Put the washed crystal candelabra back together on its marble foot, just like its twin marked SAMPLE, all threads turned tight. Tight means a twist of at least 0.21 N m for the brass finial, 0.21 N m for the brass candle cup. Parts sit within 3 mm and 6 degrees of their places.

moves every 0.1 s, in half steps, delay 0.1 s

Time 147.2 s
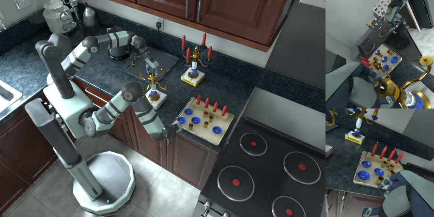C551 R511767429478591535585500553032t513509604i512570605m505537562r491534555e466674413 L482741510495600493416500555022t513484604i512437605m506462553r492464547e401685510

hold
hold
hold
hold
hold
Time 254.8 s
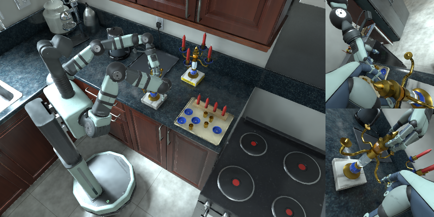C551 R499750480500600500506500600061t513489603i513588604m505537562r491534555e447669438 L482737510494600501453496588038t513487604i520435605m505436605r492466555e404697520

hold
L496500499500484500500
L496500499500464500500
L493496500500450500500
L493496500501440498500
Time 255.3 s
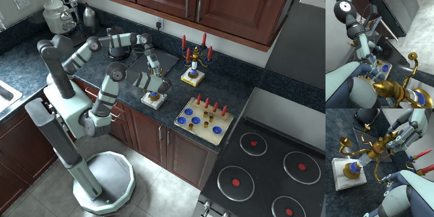C551 R499750480499600500506500600061t513489603i513588604m505537562r491534555e447669438 L482737509493600500439496579038t513487604i520435605m505436605r492466555e401692520

L494496501501436498500
L494498501501436498500
L494500501500436500500
L497498501500436500500
L497498501500436500500
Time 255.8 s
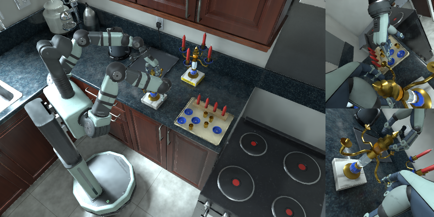C551 R499750480500600500506500600061t513489603i513588604m505537562r491534555e447669437 L482737509494600497405496532038t513487604i520435605m505436605r492466555e391676512

L496498499501440498500
L494498498501452498500
L494498498500468500500
L496498499500484500500
hold
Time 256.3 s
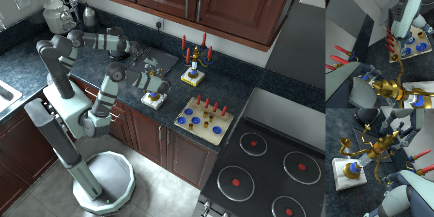C551 R499750479500600500506500600061t513489603i513588604m505537562r491534555e447669438 L481737509496600495401496489038t513487604i520435605m505436605r492466555e388670502

hold
L497498501
Lt500499500i500501500m500501500
L498498499t500495500i500505500m500505500
Lt500492500i500508500m500508500
L498500499t500489500i500510500m500510500
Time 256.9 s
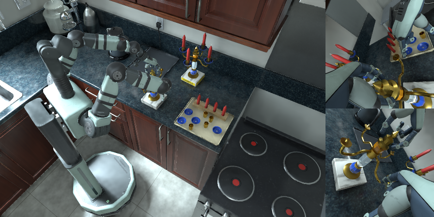C551 R499750480500600500506500600061t513489603i513588604m505537562r491534555e447669438 L482737509496600495401496489035t513485604i520437605m505437605r492466555e388670501

L497500498500502500500t500498500i500501500m500501500
L496500499500514500500t501488497i499504499m500504498r500500499
L496500502500526500500t503475491i498510496m499510495r500500497
L498498503500534500500t503470487i498514495m499515493
L498498503500534500500t502471488
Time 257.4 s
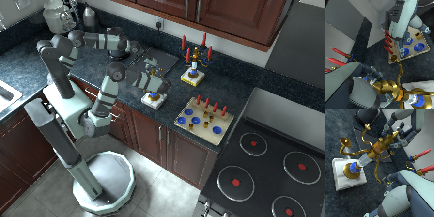C551 R499750480500600500506500600061t513489603i513588604m505537562r491534555e447669438 L482737509496600496400496498022t514478604i519443605m505443604r492466554e389671503

L498496503498534499500t501470487i499516495m500515494r500500498
L498496503500534500500r500500498
L499496502500534500500t498470487r500500498
L497496501500534500500t496470487m501513495r500500498
L497496501500536500500
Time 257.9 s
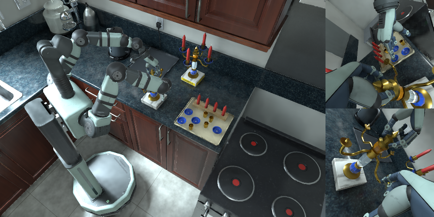C551 R499750480500600500506500600061t513489603i513588604m505537562r491534555e447669438 L482737510495600497404496529020t520477604i520443605m504446604r492466551e391674510

L498498499500534500500t493470487r500499498
L497498498500526500500
L497498498500518500500t491470486
L497498498500514500500
L496498499500514500500t490470486r499499499
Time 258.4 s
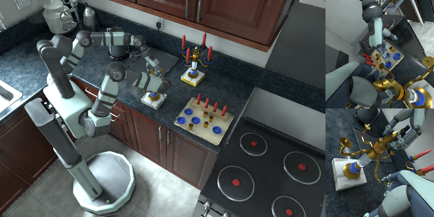C551 R499750480500600500506500600061t513489603i513588604m505537562r491534555e447669438 L482737510494600499414496552020t520477604i520443605m504445604r492465548e393679514

L496498499499512502500
L497498498499512502500t489470486
L497498498500514500500
L497498498498514499500
L497498498500514500500t488470486r500499499
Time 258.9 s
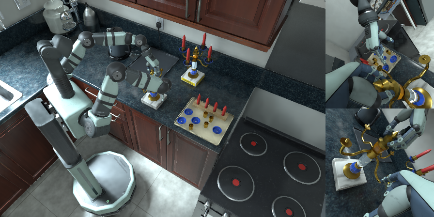C551 R499750480500600500506500600061t513489603i513588604m505537562r491534555e447669438 L482737510494600499420496560020t519477604i520443605m504445605r491464547e395682516

L498498499499514502500
L497498498500500500500
hold
Lt501473488
L491498499t516476490i497518494m499516493
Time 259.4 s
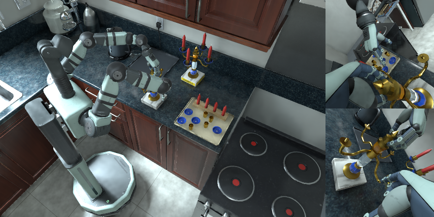C551 R499750480499600500506500600061t513489603i513588604m505537562r491534555e447669438 L483737510495600499423497563010t499468600i521445605m505447604r491463546e396683517

Lt515489497i497515495m499512495
Lt513492499m499511496
Lt512497501i498510497m499508497
Lt512503504i499507499m500504499
Lt512507505i499505499m500502499
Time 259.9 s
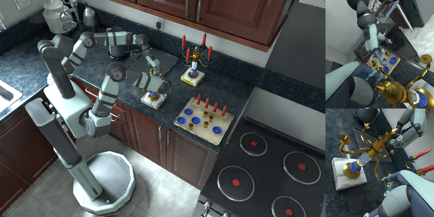C551 R499750480499600500506500600061t513489603i513588604m505537562r491534555e447668438 L483736510495600499423497564000t501456596i520450604m505453604r491463546e396683517

Lt511510506i499503499m500501500
L489502498t511511506i499502499m500500499r500500501
Lt510512506i500501500m500499500r500501502
Li500502500m500501500r501501503
Lr501501503
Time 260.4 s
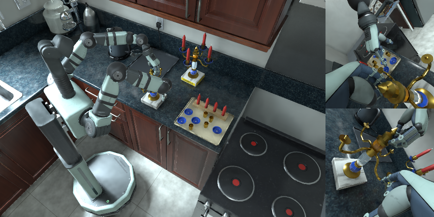C551 R499750480499600500506500600061t513489603i513588604m505537562r491534555e447668438 L483736510495600499423497564000t504459598i520450605m505451605r491464547e396683517

Lt508511505m500502500r500501503
Lr500501503
L488504497t508511505
L488502497r500501502
L487496498
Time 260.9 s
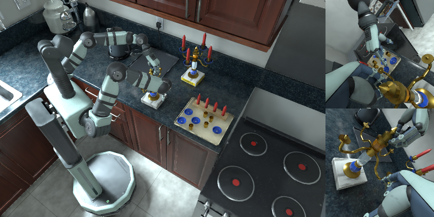C551 R499750480499600500506500600061t513489603i513588604m505537562r491534555e447668438 L483736510495600499423497564000t504460599i520451605m505451606r492466552e396683517

L487488498r500500502
L489484498t507512504i500497500m500497500
L489480498t503507502i500497500r500500502
L488480497t504508503i500498500m500496500
L492484497t506506502
